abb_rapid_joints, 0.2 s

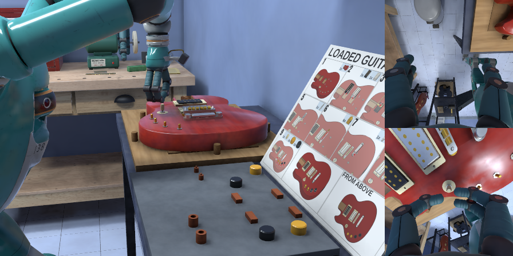R joints 138 27 -88 87 -68 82 21, 436 100 935, 1 -2 -100, -43 -90 1, 17, tips 0 -18 129, 12 17 131, -12 16 130. L joints 112 121 -63 121 -63 102 -59, 341 417 1026, 0 0 -100, 0 -100 0, 126, tips 0 75 145, 12 -74 147, -12 -74 147. Torso joints 380. Base. Camera 366 -1059 1209, 13 95 -29, 99 -13 0
T_ROB_R: MoveAbsJ [137.9,27.3,-88.4,87.0,-67.9,82.1,21.3], vmax, fine, tool0;
T_ROB_R: g_MoveTo 16.9;
T_ROB_R: Set_thumb [0.0,-17.6,129.5];
T_ROB_R: Set_index [11.5,16.7,130.8];
T_ROB_R: Set_middle [-11.5,16.0,130.3];
T_ROB_L: MoveAbsJ [112.4,121.3,-62.9,120.8,-62.8,102.2,-59.3], vmax, fine, tool0;
T_ROB_L: g_MoveTo 126.1;
T_ROB_L: Set_thumb [0.0,75.1,145.4];
T_ROB_L: Set_index [11.5,-74.1,146.5];
T_ROB_L: Set_middle [-11.5,-74.1,146.5];
Set_torso [380.0];
Set_base [0.0,0.0,0.0];

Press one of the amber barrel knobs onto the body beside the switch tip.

T_ROB_R: MoveAbsJ [137.9,27.3,-88.4,87.0,-67.9,82.2,21.3], vmax, fine, tool0;
T_ROB_R: g_MoveTo 17.1;
T_ROB_R: Set_thumb [0.0,-17.8,130.0];
T_ROB_R: Set_index [11.5,16.7,130.7];
T_ROB_R: Set_middle [-11.5,15.4,130.1];
Set_base [0.0,0.1,0.0];
